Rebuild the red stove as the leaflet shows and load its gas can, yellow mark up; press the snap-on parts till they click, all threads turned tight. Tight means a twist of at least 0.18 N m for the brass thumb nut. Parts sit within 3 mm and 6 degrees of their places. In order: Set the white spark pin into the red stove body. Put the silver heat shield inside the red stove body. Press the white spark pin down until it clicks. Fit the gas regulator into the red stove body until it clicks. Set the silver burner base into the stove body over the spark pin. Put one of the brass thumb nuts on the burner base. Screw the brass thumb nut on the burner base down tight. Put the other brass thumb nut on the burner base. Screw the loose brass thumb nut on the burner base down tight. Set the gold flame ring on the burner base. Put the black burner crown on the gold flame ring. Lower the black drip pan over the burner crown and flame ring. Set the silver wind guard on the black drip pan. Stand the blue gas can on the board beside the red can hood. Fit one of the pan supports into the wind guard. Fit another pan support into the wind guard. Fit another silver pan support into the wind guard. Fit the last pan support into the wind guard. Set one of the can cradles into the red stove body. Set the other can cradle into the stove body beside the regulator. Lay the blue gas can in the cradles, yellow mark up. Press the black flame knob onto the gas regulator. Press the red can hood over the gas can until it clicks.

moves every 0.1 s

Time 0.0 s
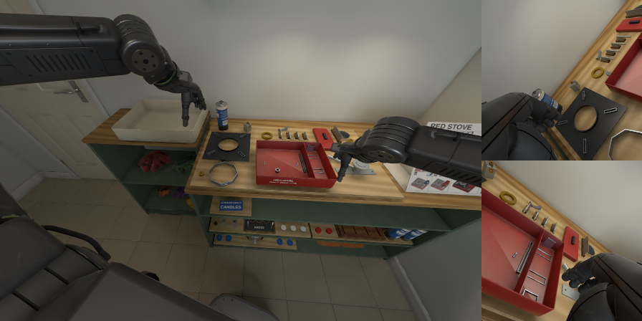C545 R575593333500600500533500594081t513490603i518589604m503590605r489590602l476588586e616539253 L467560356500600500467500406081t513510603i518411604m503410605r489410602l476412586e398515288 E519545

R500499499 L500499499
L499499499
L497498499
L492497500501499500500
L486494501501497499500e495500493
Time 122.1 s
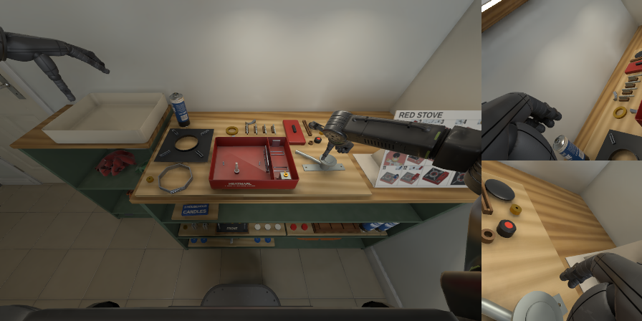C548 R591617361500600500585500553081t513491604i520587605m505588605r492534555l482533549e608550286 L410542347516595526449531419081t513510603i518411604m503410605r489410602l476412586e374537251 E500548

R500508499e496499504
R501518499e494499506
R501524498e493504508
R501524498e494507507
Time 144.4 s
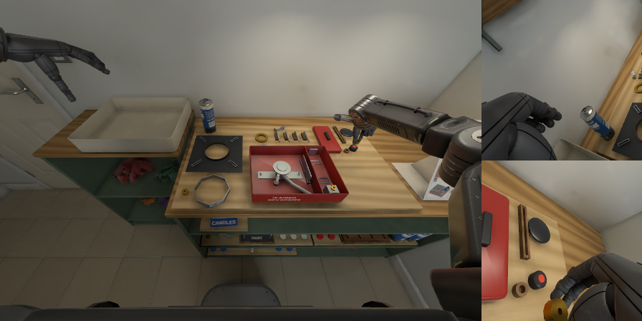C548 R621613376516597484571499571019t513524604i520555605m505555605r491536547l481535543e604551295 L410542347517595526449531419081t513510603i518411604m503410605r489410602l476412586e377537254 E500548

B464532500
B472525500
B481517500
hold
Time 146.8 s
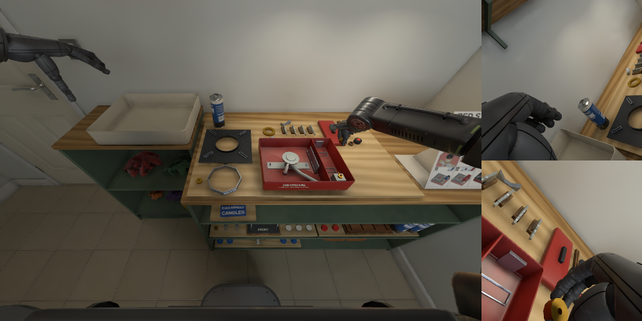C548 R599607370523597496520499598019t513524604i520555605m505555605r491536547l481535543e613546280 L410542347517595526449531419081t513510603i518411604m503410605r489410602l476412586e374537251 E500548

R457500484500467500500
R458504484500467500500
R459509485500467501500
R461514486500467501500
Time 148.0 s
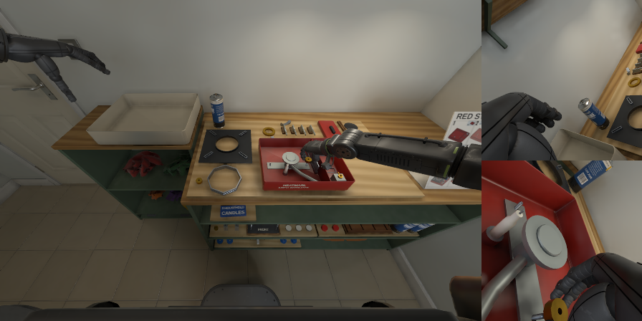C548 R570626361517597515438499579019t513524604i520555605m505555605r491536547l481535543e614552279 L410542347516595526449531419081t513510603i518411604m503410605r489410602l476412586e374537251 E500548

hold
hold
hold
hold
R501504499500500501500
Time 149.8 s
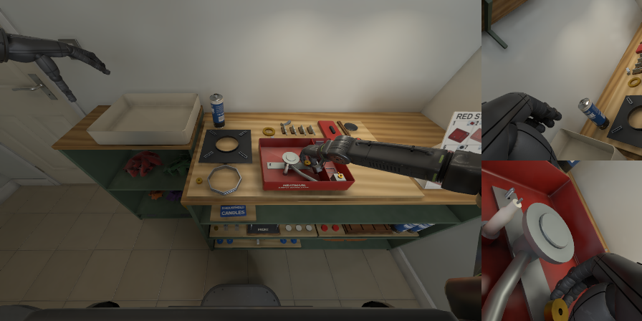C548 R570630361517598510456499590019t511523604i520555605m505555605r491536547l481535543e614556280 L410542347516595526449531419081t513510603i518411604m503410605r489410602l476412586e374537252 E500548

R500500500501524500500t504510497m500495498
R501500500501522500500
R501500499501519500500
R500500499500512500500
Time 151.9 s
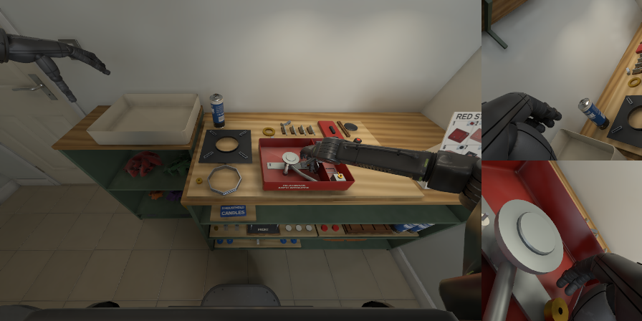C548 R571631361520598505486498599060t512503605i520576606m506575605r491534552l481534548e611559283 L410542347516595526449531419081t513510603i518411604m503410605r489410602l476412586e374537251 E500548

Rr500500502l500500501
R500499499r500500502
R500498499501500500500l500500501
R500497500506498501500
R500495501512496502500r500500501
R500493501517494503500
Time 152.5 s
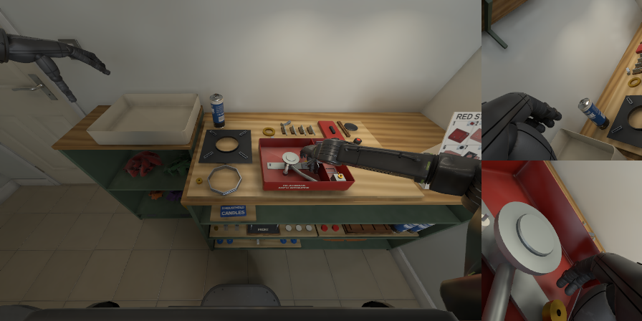C548 R570630361519598510484492598061t512503604i520576606m506575605r491534555l481534549e613559281 L410542347517595526449531419081t513510603i518411604m503410605r489410602l476412586e374537251 E500548

R499492502519493503500l501499500
R499492501519493503500e510509485
R499493502517494503500
R499495501511496503500l500500501
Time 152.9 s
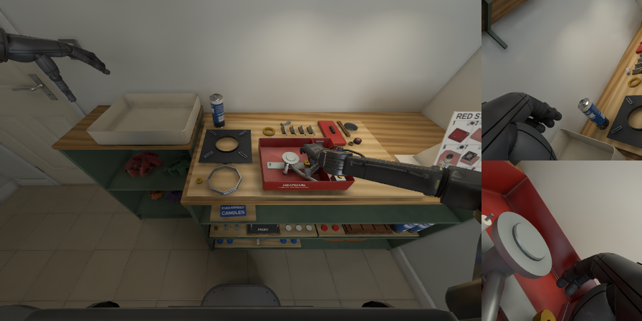C548 R570627363514593533477471593061t512503604i520576606m506575605r491534555l482533549e616562276 L410542347517595526449531419081t513510603i518411604m503410605r489410602l476412586e374537252 E500548

R500498500506498502500
hold
hold
R500499499
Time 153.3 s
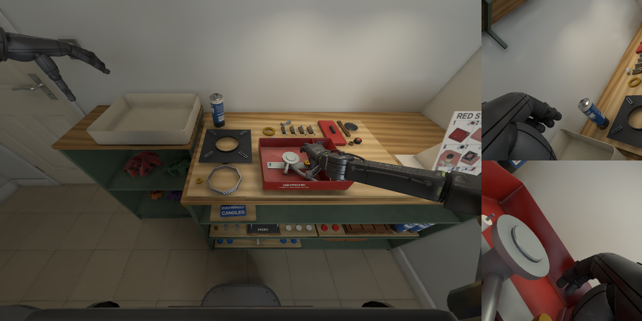C548 R570626363512592538476466591061t512503604i520576606m506575605r491534556l482533550e617563274 L410542347516595526449531419081t513510603i518411604m503410605r489410602l476412586e374537252 E500548

hold
R497499502
R491499506
R487499510
R486499513
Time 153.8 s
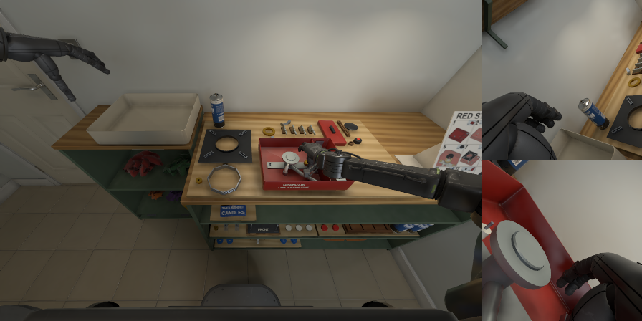C548 R567626365512592538476466591063t511500604i520576606m506575605r491534556l482533550e615564277 L410542347516595526449531419081t513510603i518411604m503410605r489410602l476412586e374537252 E500548

R490499515t501503500
R495499516t501505501
R502500516t499507501
R508500514t498508501
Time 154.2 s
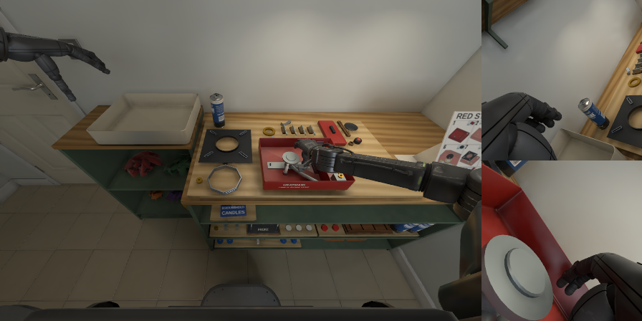C548 R565626371512592537477466591063t516500605i520576606m506575605r491534556l482533550e612564281 L410542347517595526449531419081t513510603i518411604m503410605r489410602l476412586e374537252 E500548

R513500509t496506500
R515499502500499500500
R515500496t497501499
R513500490t498498500
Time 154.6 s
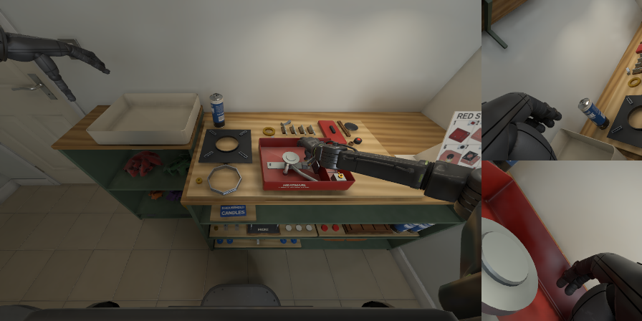C548 R569626373511592538476466591054t514509605i520576606m506575605r491534556l482533550e613564280 L410542347516595526449531419081t513510603i518411604m503410605r489410602l476412586e374537251 E500548

R510500486t497495500
R506500483t498492500
R501500482t499488500
R494501483t502486499
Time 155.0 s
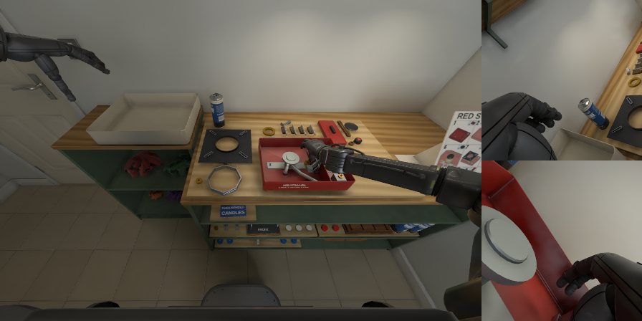C548 R571626368512592538476466591051t508512604i520576606m506575605r491534556l482533550e615564276 L410542347516595526449531419081t513510603i518411604m503410605r489410602l476412586e374537251 E500548

R489501487t505484499e500499500
R485501494t508487499
R484499501t509493500
R486499507t505498500
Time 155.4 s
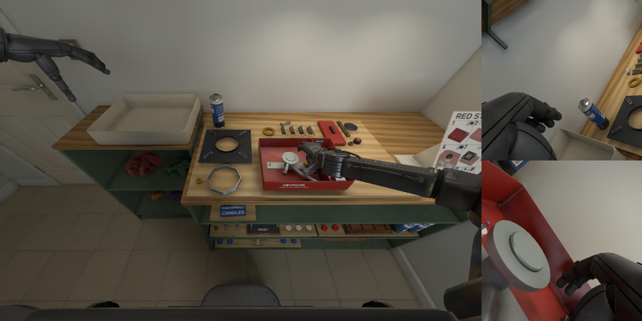C548 R568627366511592538476466591067t512496603i520576606m506575605r491534556l482533550e615564277 L410542347516595526449531419081t513510603i518411604m503410605r489410602l476412586e374537252 E500548

R491499512t502504501
R496499514t499507501
R501499514t497508501
R507499512t496508501
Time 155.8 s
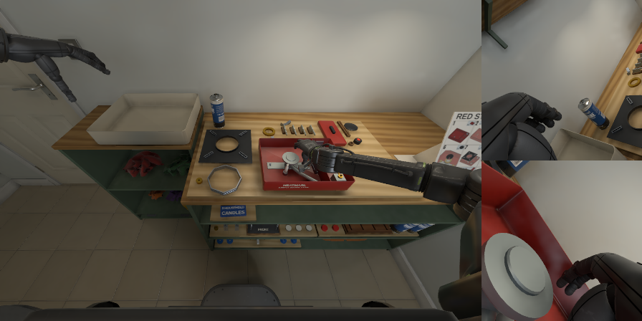C548 R565627370511592537476466591065t517498604i520576606m506575605r491534556l482533550e612564281 L410542347516595526449531419081t513510603i518411604m503410605r489410602l476412586e374537252 E500548

R512500509t495508501
R515500504t493506500
R517500497t492503500
R515500491t493500499
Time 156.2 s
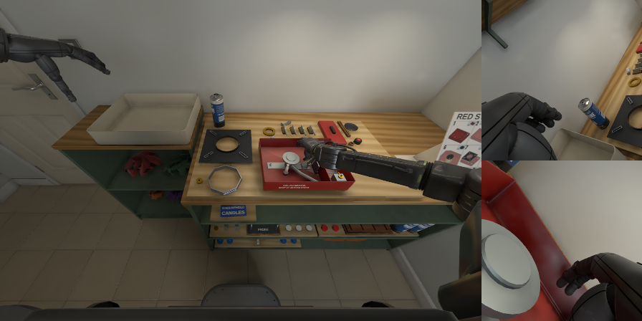C548 R569626373511592537476466591054t514509605i520576606m506575605r491534556l482533550e613564280 L410542347517595526449531419081t513510603i518411604m503410605r489410602l476412586e374537251 E500548

R512500486t494497499
R506500483t497494499
R500500483t499492500
R494500484t502489500
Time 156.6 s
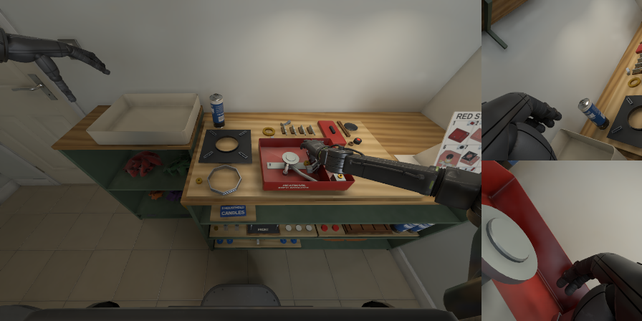C548 R571626368512592538476466591053t506511604i520576606m506575605r491534556l482533550e615564276 L410542347516595526449531419081t513510603i518411604m503410605r489410602l476412586e374537251 E500548

R489500488t505489500
R486501494t507490500e496500506
R484501500t510493500
R486500507t511498500
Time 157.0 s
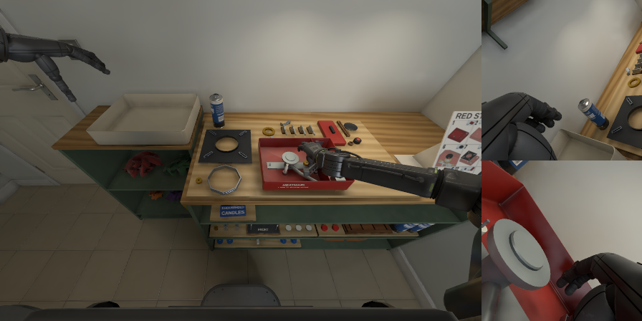C548 R567627366511592537476466591066t509497604i520576606m506575605r491534556l482533550e615564277 L410542347516595526449531419081t513510603i518411604m503410605r489410602l476412586e374537252 E500548

R490499512t508501500
R495499515t505504501
R501499515t501505501
R507499513t499505501
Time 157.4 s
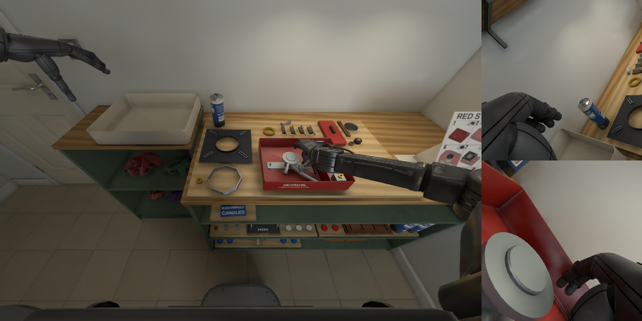C548 R565627371512592537476466591064t518499604i520576606m506575605r491534556l482533550e612564281 L410542347517595526449531419081t513510603i518411604m503410605r489410602l476412586e374537251 E500548

R511499508t497505500
R514500503t495504500
R516500497t493503500
R515500491t492500500
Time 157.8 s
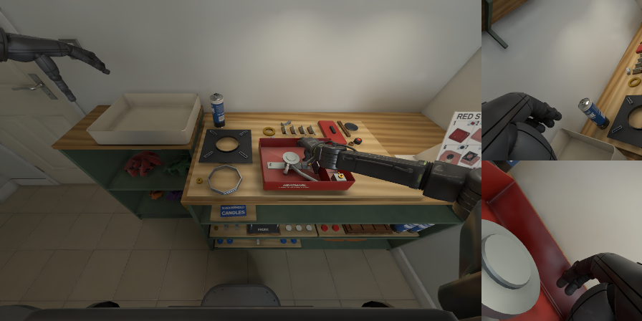C548 R569626373511592538476466591055t519508605i520576606m506575605r491534556l482533550e613564280 L410542347517595526449531419081t513510603i518411604m503410605r489410602l476412586e375537251 E500548

R512501485t491496500
R507501482t493492499
R501501481t495489499
R495500483t499485499
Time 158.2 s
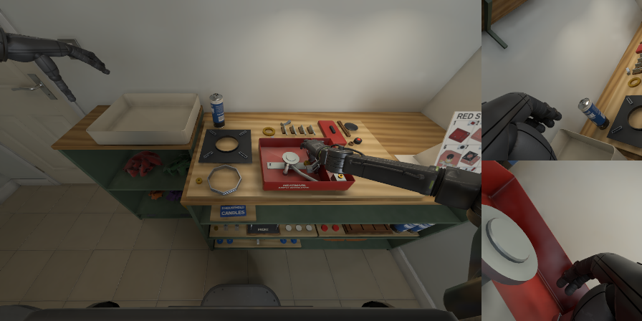C548 R571626368512592538476466591051t507512604i520576606m506575605r491534556l482533550e615564276 L410542347516595526449531419081t513510603i518411604m503410605r489410602l476412586e374537251 E500548

R489500488t503485500e500499500
R486501494t507488500e496499506
R484500501t508494500
R487500507t507499500
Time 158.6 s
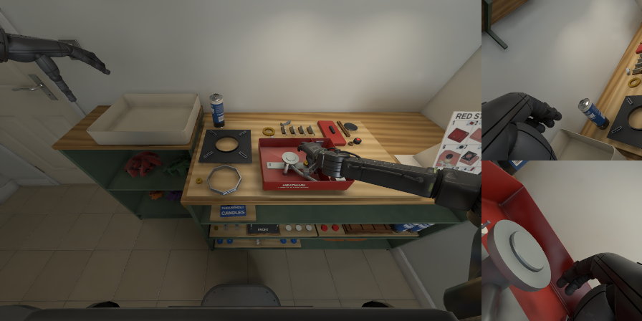C548 R567627366512592538476466591067t510496604i520576606m506575605r491534556l482533550e615564277 L410542347516595526449531419081t513510603i518411604m503410605r489410602l476412586e374537252 E500548

R491499511t505502500
R496499514t503504501
R501499514t500505501
R507500513t498506501
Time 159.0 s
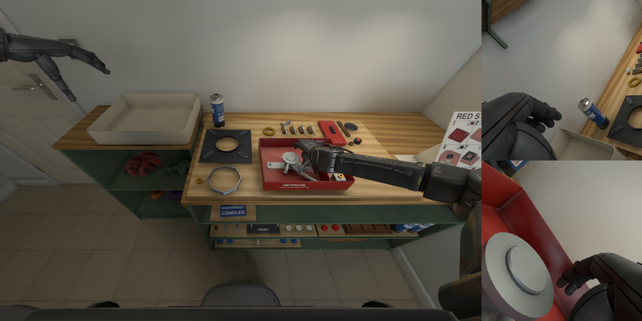C548 R565627371511592537476466591066t518497604i520576606m506575605r491534556l482533550e612564281 L410542347516595526449531419081t513510603i518411604m503410605r489410602l476412586e374537252 E500548

R512500509t496506500
R515500503t494505500
R516500496t492504500
R515500490t491501500
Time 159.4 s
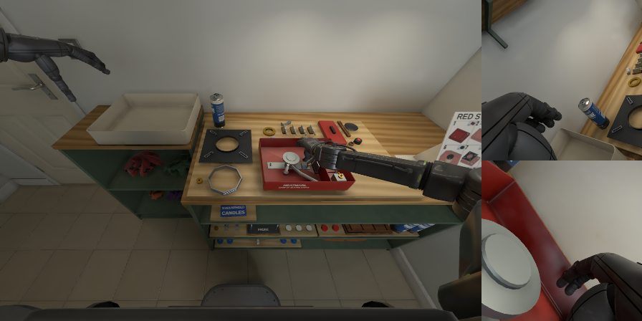C548 R569626373511592538476466591056t518508605i520576606m506575605r491534556l482533550e613564280 L410542347517595526449531419081t513510603i518411604m503410605r489410602l476412586e375537251 E500548

R512501485t491497499
R507501482t493493499
R502501480t496489499
R496501479t500487500
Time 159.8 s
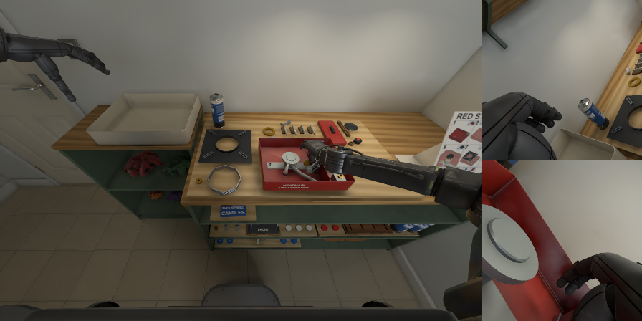C548 R571626368512592538476466591052t506511604i520576606m506575605r491534556l482533550e615564276 L410542347516595526449531419081t513510603i518411604m503410605r489410602l476412586e374537251 E500548

R494500482t503487500
R495500488t506489500
Rt505498500
Rt504503501
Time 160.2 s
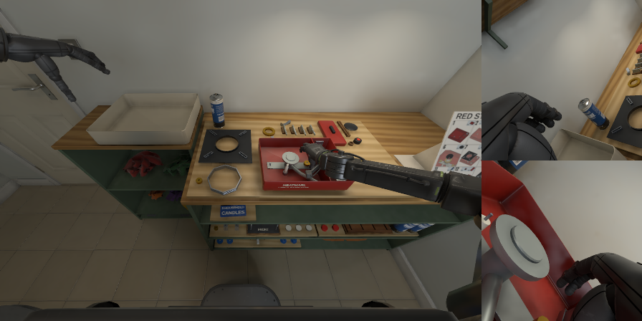C548 R569627364512592538476466591065t510498604i520576606m506575605r491534556l482533550e617564275 L410542347517595526449531419081t513510603i518411604m503410605r489410602l476412586e374537252 E500548

hold
hold
R494500502t500502500
R488500506e492499512
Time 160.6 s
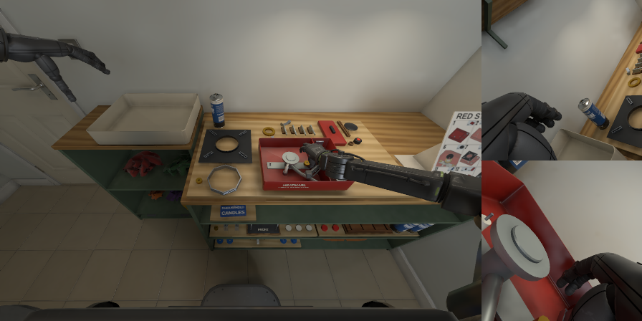C548 R569627364512592538476466591061t513502605i520576606m506575605r491534556l482533550e616564275 L410542347516595526449531419081t513510603i518411604m503410605r489410602l476412586e374537252 E500548

R486500510t500501500
R488499513
R493499515
R498499517t501507501
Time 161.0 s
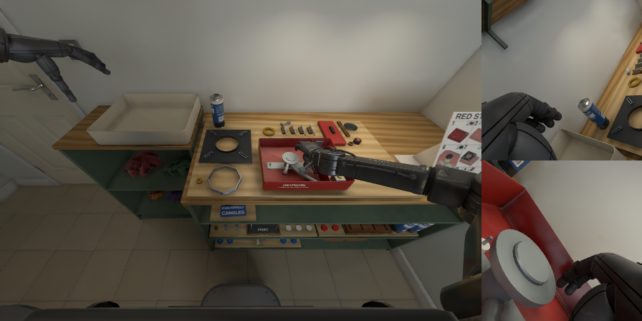C548 R565627368512592537476466591066t514497604i520576606m506575605r491534556l482533550e613565280 L410542347516595526449531419081t513510603i518411604m503410605r489410602l476412586e374537252 E500548

R504499516t499508501
R510500512t497509501
R514499506t495507500
R516499500t495504500
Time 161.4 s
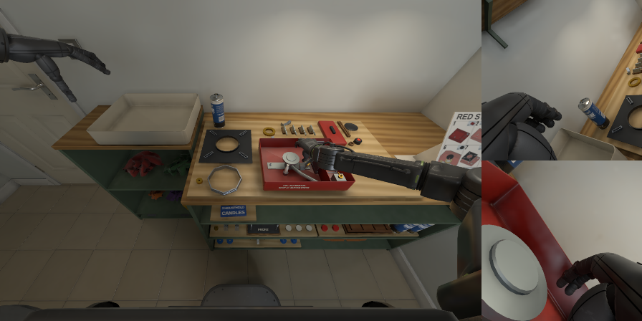C548 R567627373512592537476466591056t515507605i520576606m506575605r491534556l482533550e612564281 L410542347517595526449531419081t513510603i518411604m503410605r489410602l476412586e374537251 E500548

R515499493t496500499
R512500489t496497499
R507500485t498495499
R502500483t499491500
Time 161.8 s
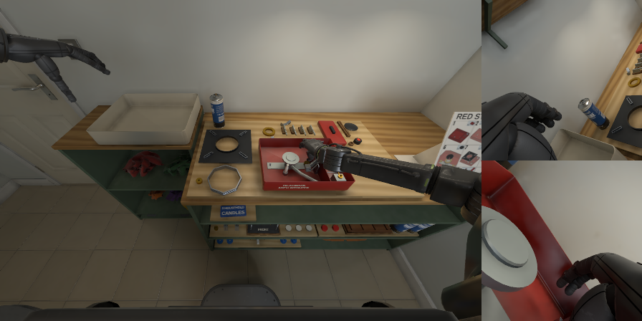C548 R571627371511592538476466591050t511513604i520576606m506575605r491534556l482533550e614564278 L410542347516595526449531419081t513510603i518411604m503410605r489410602l476412586e374537251 E500548

R497500483t501488500
R492500485t504486500
R487501490t507485500
R484501496t510487500e494500509
